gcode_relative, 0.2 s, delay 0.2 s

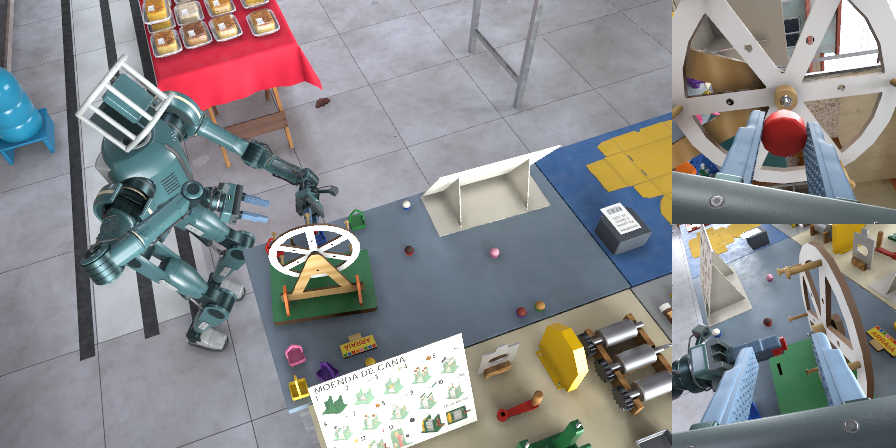R 494 -185 382, 89 16 -42, 18 -98 0, 46. L 607 -131 246, 30 -95 2, -35 -9 93, 32. Base. Camera 1007 -1119 1631, -19 58 -79, 98 20 -9

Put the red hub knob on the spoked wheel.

T2 G91 G1 X-1.0 Y-0.1 Z-0.5 A-8.1 B24.1 C-2.1 S0.4
